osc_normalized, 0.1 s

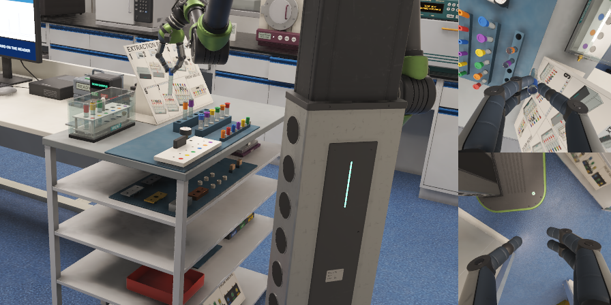R 151 -223 713, 0 0 -100, 100 0 0, 39, tips 0 -29 145, 12 28 147, -12 28 147. L 677 224 1067, 1 -1 -100, 48 88 0, 5, tips 0 12 145, 12 -10 147, -12 -11 147. Base. Camera -1176 649 1435, 89 -32 -33, -31 -95 7

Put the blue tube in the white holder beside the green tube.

[0.000, 0.000, 0.000, 0.000, 0.000, 0.000, 0.37, 0.000, 0.000, 0.000, 0.000, 0.000, 0.000, 0.000, 0.000, 0.000, -0.019, 0.142, 0.036, 0.000, 0.000, 0.000, 1.00, 0.000, 0.000, 0.000, 0.000, 0.000, 0.000, 0.000, 0.000, 0.000, 0.000, 0.000, 0.000]
